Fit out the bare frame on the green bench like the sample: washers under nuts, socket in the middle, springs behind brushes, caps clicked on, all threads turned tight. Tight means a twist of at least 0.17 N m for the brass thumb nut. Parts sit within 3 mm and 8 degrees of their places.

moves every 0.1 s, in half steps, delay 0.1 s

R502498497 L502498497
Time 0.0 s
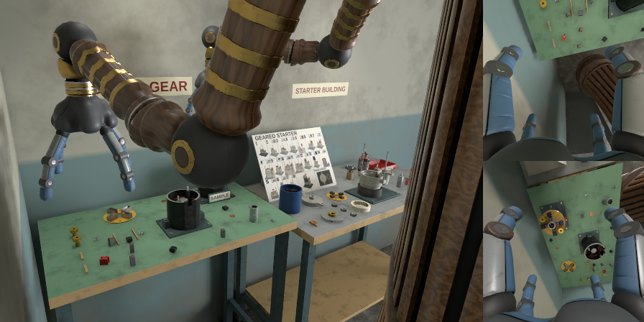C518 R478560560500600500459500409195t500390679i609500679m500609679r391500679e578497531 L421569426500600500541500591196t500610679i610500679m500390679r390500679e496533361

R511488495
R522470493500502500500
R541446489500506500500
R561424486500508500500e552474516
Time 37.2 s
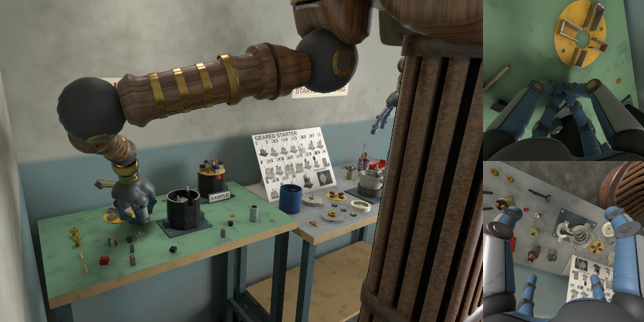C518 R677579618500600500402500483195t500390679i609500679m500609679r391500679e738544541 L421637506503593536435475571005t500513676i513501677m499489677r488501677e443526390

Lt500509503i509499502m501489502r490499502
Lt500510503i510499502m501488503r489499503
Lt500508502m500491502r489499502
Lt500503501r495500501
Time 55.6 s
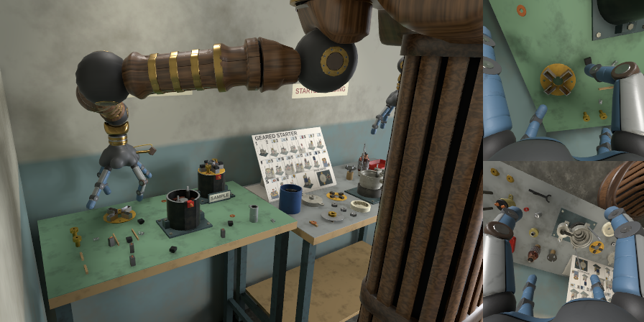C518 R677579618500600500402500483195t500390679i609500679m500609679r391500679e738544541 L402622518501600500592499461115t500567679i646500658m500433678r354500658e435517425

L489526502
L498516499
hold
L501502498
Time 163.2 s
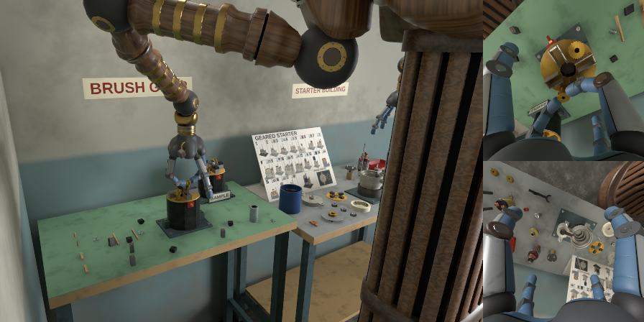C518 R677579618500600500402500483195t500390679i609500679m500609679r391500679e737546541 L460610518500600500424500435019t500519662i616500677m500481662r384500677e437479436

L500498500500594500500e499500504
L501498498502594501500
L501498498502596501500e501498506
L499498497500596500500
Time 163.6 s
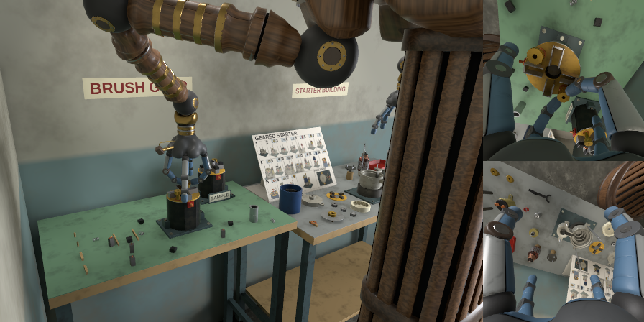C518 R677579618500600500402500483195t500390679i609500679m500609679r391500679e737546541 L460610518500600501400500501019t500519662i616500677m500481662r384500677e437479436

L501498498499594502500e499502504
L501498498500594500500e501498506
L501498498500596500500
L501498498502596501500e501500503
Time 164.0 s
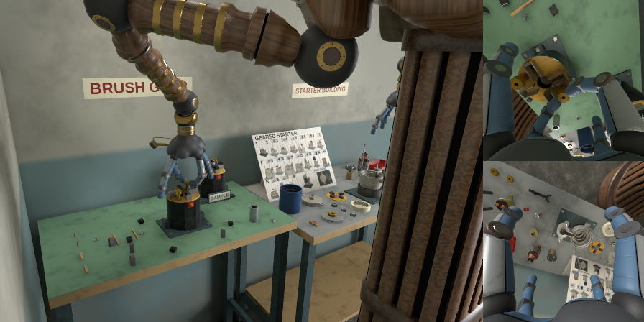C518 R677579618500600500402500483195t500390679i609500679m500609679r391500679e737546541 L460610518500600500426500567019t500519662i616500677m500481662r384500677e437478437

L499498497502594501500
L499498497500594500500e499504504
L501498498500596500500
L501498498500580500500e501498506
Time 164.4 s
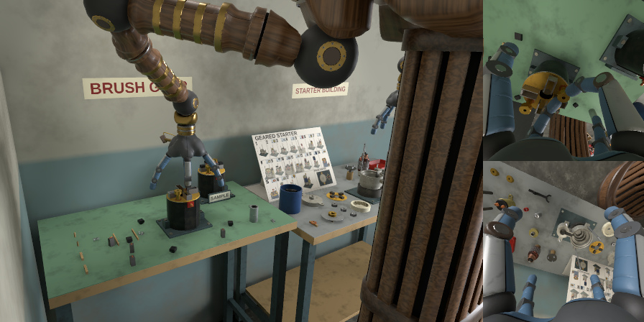C518 R677579618500600500402500483195t500390679i609500679m500609679r391500679e737546541 L460610519500600500489500599019t500519662i616500677m500481662r384500677e437478437

L501498498500542500500
L501496498500512500500
hold
hold
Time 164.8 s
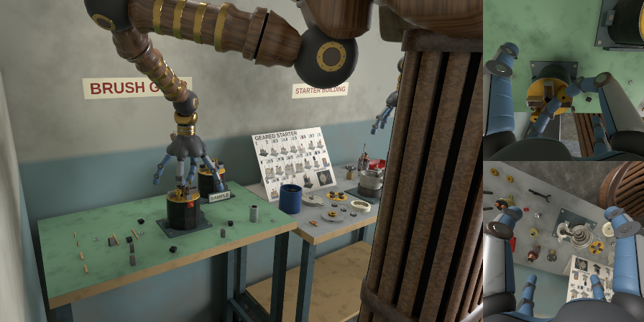C518 R677579618500600500402500483195t500390679i609500679m500609679r391500679e737546541 L460610519500600500518500598019t500519662i616500677m500481662r384500677e437478437

L499498497500494500500t500497498m499506497
L499498497500492500500t500499500m500501500
L501498498502494501500t500501500m500499500
Lt500502500m500499500
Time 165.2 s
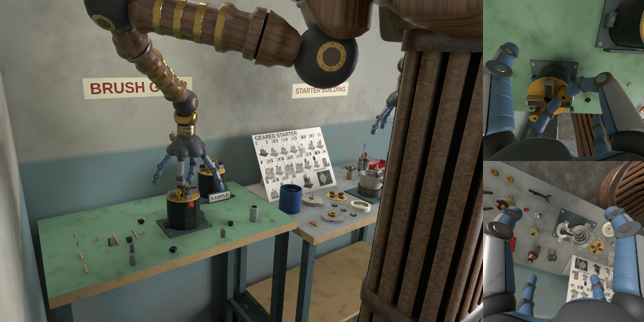C518 R677579618500600500402500483195t500390679i609500679m500609679r391500679e737546541 L460610519500600500514500599020t500519663i616500677m500480663r384500677e437478437

Lt500502499m500498499
Lt500503499m499498499
L499498497500498500500t500503500m499496499
L499490497500490500500m500497500
L499482497500478500500t500502500i512500494m500498500r488500494
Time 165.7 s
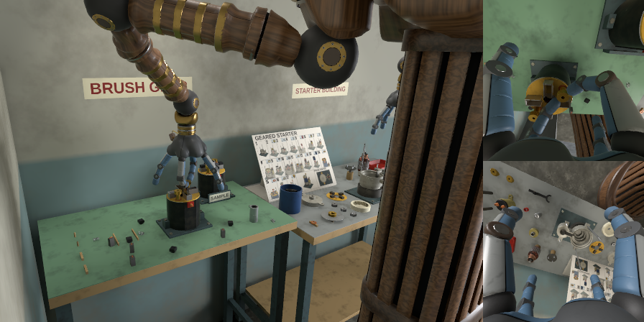C518 R677579618500600500402500483195t500390679i609500679m500609679r391500679e737546541 L460610519500600501513499599027t500523662i616500677m500477662r384500677e437478437

L501470496500462500500t500501500i517500491r481500489
L501462496500448500500i521500487r477500486
L499460497500446500500t500501501i516500489r484500489e499496480
L499464497500452500500i513500490r489500491e496508478
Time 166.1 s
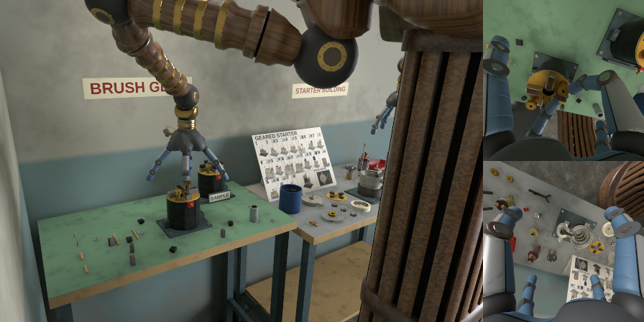C518 R677579618500600500402500483195t500390679i609500679m500609679r391500679e737546541 L460604519500600501486499599030t500524662i631500669m500475662r367500668e438474435

L499474497499464497500i509500493r494500495e497504486
L499482497499476497500i506500495r495500496
L499490497500486500500
L499494497500494500500r496500496
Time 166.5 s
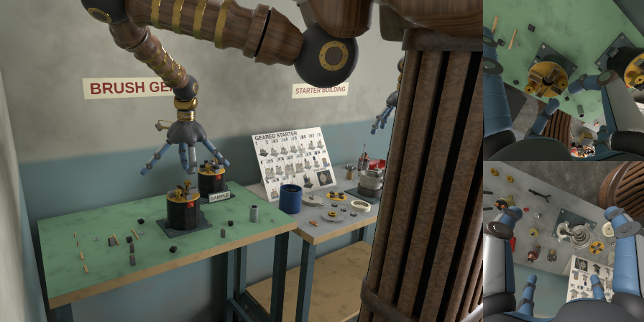C518 R677579618500600500402500483195t500390679i609500679m500609679r391500679e737546541 L460598519500600500458500591031t500525663i645500658m500475662r358500661e438474431

L499496497500498500500i501500499r498500498
hold
hold
Li502500498
Lm500499501
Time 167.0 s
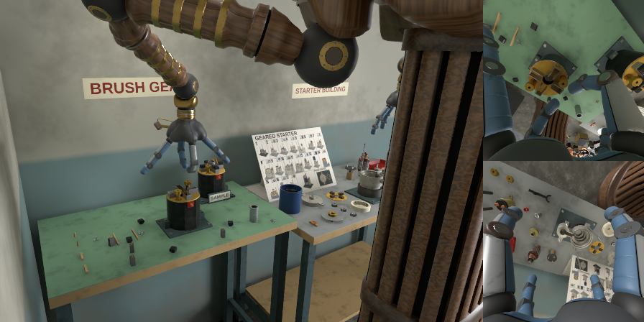C518 R677579618500600500402500483195t500390679i609500679m500609679r391500679e737546541 L460597519500600500455500589031t500525663i644500659m500475662r354500658e438474431

Lt500510507i497500502m500490508r505500504
Lt500533517i486500510m500464519r516500512
Lt500560518i478500514m500436518r528500517
Lt500566510i475500514m500434509r530500517
Lt500548500i483500507m500447498r522500511
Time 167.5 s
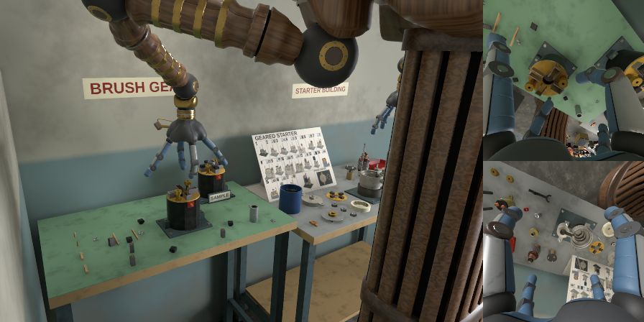C518 R677579618500600500402500483195t500390679i609500679m500609679r391500679e737546541 L460597519500600500455500590094t500557680i628500671m500443681r368500668e438474431

Lt500529496
Li497500499
Li500500498
L499500497500494500500t500495499i497500499m500502499r504500500
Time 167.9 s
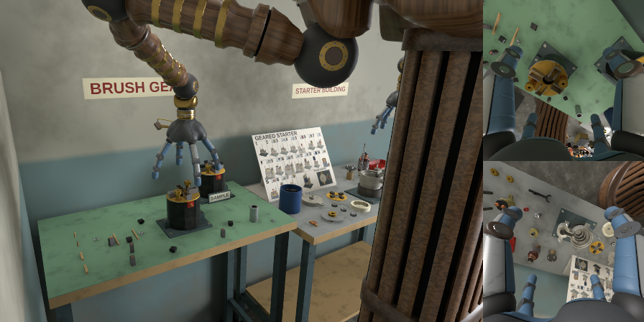C518 R677579618500600500402500483195t500390679i609500679m500609679r391500679e737546541 L460597519500600500455500590196t500609679i610500680m500392679r389500679e438474431

L499500497500462500500i495500500m500505500r506500500
L499500497500426500500t500493500i494500500m500507500r507500500e502498508
L499500497500412500500m500505500
L499500497500410500500t500495500i494500500m500507500r506500500e501496506
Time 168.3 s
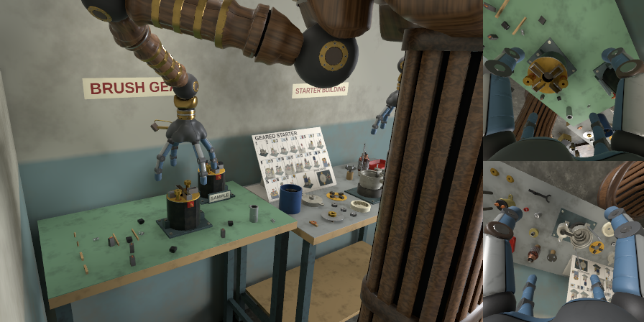C518 R677579618500600500402500483195t500390679i609500679m500609679r391500679e737546541 L460597519500600500432500573188t500604679i605500679m500396679r396500679e438473431

L499500497500410500500t500491500i490500500m500510500r510500500e502494508
L501500498500410500500t500491500i489500500m500507500r511500500e502494508
L501500498500410500500t500492500i490500500m500509500r511500500e502494508
L499502497500410500500t500494500i490500500r511500500
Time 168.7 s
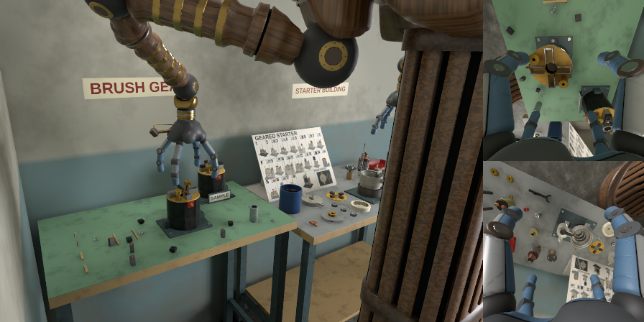C518 R677579618500600500402500483195t500390679i609500679m500609679r391500679e737546541 L460598519500600500401500513169t500594679i594500679m500406679r406500679e438472432

L499502497500410500500t500495500i489500500m500511500r511500500e502496508
L501502496501410498500t500494500i489500500m500512500r510500500e499508502
L501502498501410498500t500493500i489500500m500512500r510500500
L499504497500410500500t500492500i490500500m500512500r506500500
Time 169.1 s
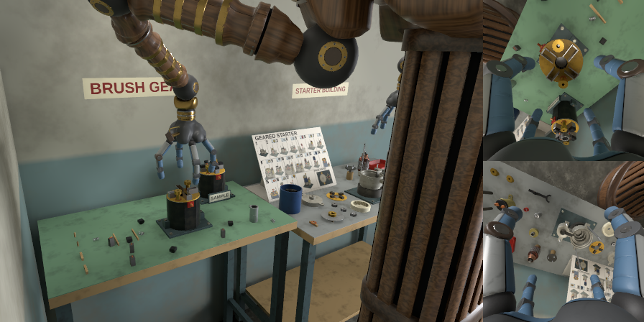C518 R677579618500600500402500483195t500390679i609500679m500609679r391500679e737546541 L460598519500600500415500447151t500587679i582500679m500416679r419500679e439471433

L499502497500410500500t500492500i490500500m500511500r508500500e500502507
L499502497500410500500t500492500i495500500m500506500r506500500
L499502497500410500500t500492500i492500500m500508500r511500500e502498508
L501504496500410500500t500492500i493500500m500507500r512500500
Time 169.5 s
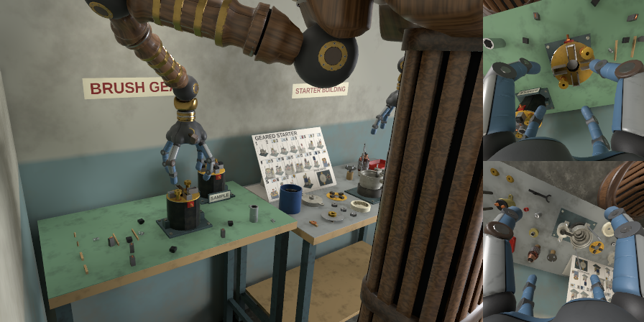C518 R677579618500600500402500483195t500390679i609500679m500609679r391500679e737546541 L460599519500600500469500405129t500577679i571500679m500429679r427500679e438472433

L499502497500410500500t500490500i489500500m500512500r512500500e502496508
L499502497501410498500t500488500i488500500m500512500r512500500e497510501
L501502498501410498500t500488500i488500500m500512500r512500500
L501504496500410500500t500488500i487500500m500512500r507500500
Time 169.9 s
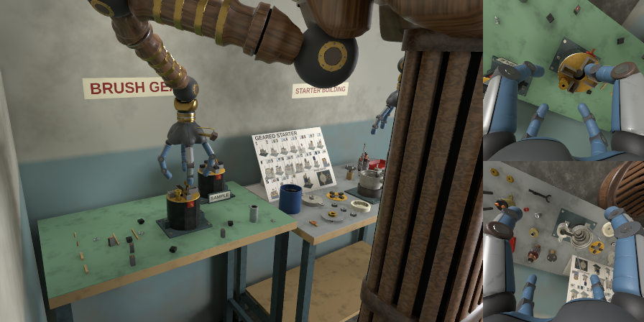C518 R677579618500600500402500483195t500390679i609500679m500609679r391500679e737546541 L460600519500600500536500407106t500565679i561500679m500440679r441500679e438472433

L499504497500410500500t500487500i488500500m500512500r506500500e499504504
L499502497500410500500t500487500i493500500m500506500r508500500
L499502497500410500500t500487500i494500500m500508500r513500500e501496506
L499502497502410501500t500487500i492500500m500507500r513500500
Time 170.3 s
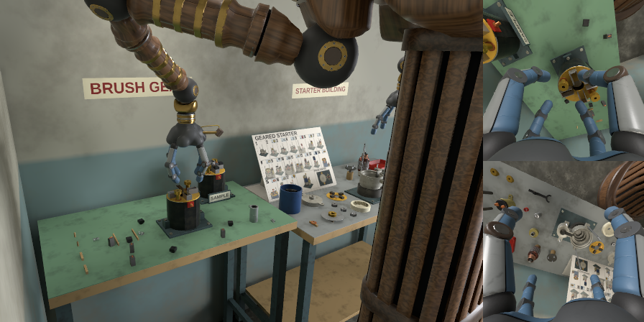C518 R677579618500600500402500483195t500390679i609500679m500609679r391500679e737546541 L460601518500600500587500451077t500549679i547500679m500453679r450500679e438473433

L499500497502410501500t500488500i487500500m500512500r513500500e501498506
L499500497501410498500t500496498i493500498m500506498r506500498e503494507
L501500498501410498500t500488495i481500493m500518493r518500493e494522491
L499502497500410500500t500495500i496500500m500503500r505500500e490538483
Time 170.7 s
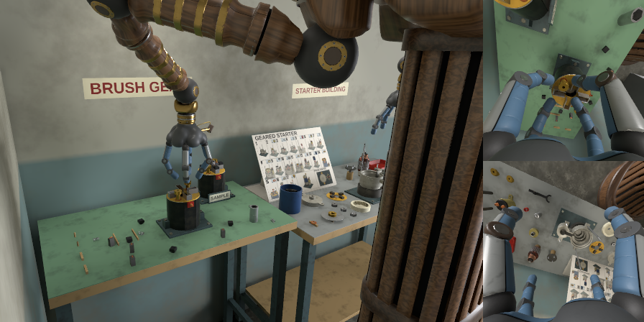C518 R677579618500600500402500483195t500390679i609500679m500609679r391500679e737546541 L460601519500600500598500517054t500535679i537500679m500462679r464500679e439472434

L498502496500410500500m500506502
L499500497500416500500i502500503m500498503r498500503
L501498498500448500500t500498501i497500501m500503501r502500501e499498504
L501498498500482500500t500496498i493500497m500506497r507500497
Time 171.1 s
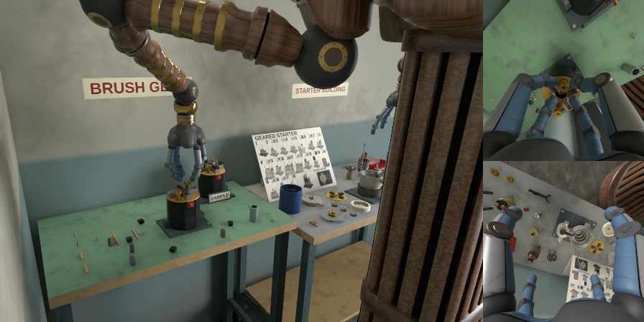C518 R677579618500600500402500483195t500390679i609500679m500609679r391500679e737546541 L460601519500600500566500575042t500531679i532500679m500469679r470500679e437477432

Lt500487494i481500491m500518492r519500491
Lt500499500i498500500m500501500r501500500
L501502496t500495499i494500498m500506498r506500498
L501512496t500506504i509500505m500492505r490500505
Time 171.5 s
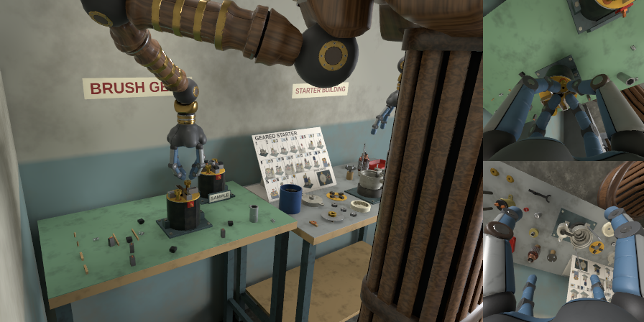C518 R677579618500600500402500483195t500390679i609500679m500609679r391500679e737546541 L460601519500600500560500580022t500522675i519500674m500480674r482500674e437476432

L499522497t500504502
L498522499
L499518497t500498500i500500501m500500501r500500501
Lt500495500i496500500m500505500r504500500
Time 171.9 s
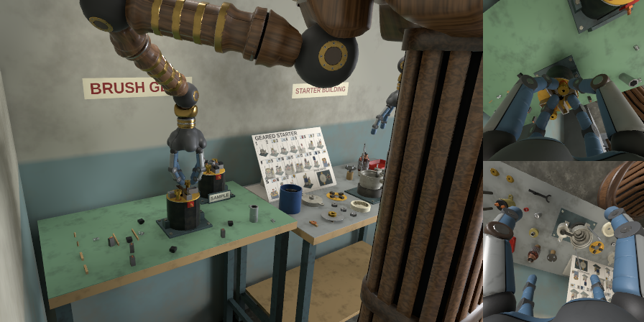C518 R677579618500600500402500483195t500390679i609500679m500609679r391500679e737546541 L460605519500600500560500580035t500527679i527500678m500473679r473500678e437479433

L499502497t500495500
Lt500495500i495500500m500505500r505500500
Lt500495500i495500500m500505500r504500500
Lt500495500m500505500r504500500
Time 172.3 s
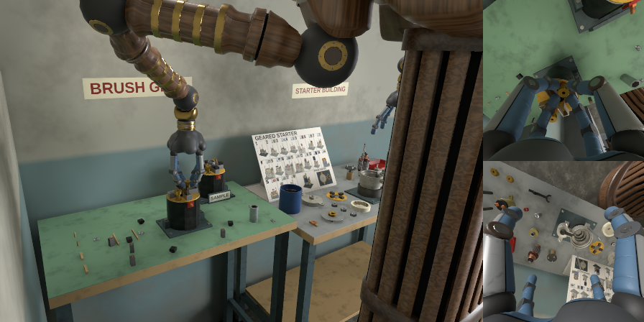C518 R677579618500600500402500483195t500390679i609500679m500609679r391500679e737546541 L460606518500600500560500580025t500522679i523500679m500478679r477500679e437480433

Lt500500499i495500500m500505500r505500500
Lt500498499i498500499m500503499r501500499
Lt500489494i485500492m500516491r514500492
Lt500479488i473500482m500528481r527500482
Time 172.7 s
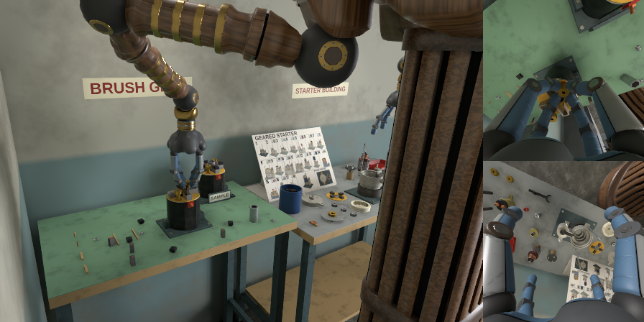C518 R677579618500600500402500483195t500390679i609500679m500609679r391500679e737546541 L460606518500600500560500580021t500521679i520500679m500480680r479500679e437480433

L501498498500506500500t500474483i465500475m500536474r535500475
L501498498502540501500e501500503
L501498498502576501500t500475484e501498503
L499496497500594500500i468502477e501498503
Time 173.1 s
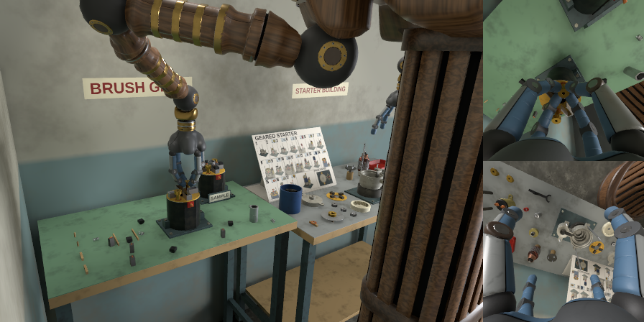C518 R677579618500600500402500483195t500390679i609500679m500609679r391500679e737546541 L460607519500600501575500566017t500518678i518499678m498482678r481501678e437480433

L499496497500596500500m503535475
L499496497500596500500e501500503
L499496497500596500500
L499496497500596500500i468503477r534497476e501498506
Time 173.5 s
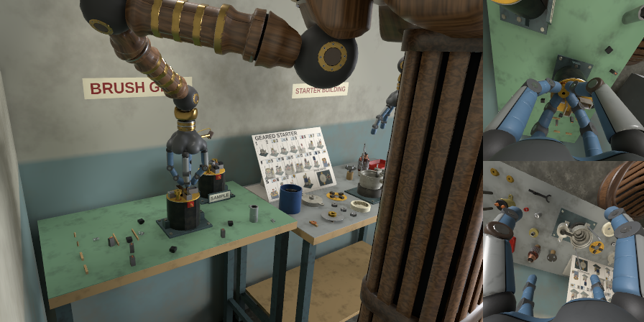C518 R677579618500600500402500483195t500390679i609500679m500609679r391500679e737546541 L460607519500600500600500499017t500518678i518499678m498482678r481501678e437480433

L499496497500596500500
L499496497500596500500e501496506
L499496497500596500500
L499498497502596501500e501498503
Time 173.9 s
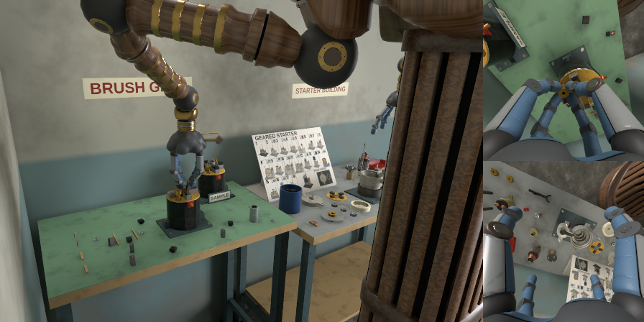C518 R677579618500600500402500483195t500390679i609500679m500609679r391500679e737546541 L460607519500600500574500433017t500518678i518499678m499482678r481501678e437479434

L499496497502596501500
L499496497500596500500e499504504
L499496497500596500500
L499498497500596500500i468504477m503535474e501498506
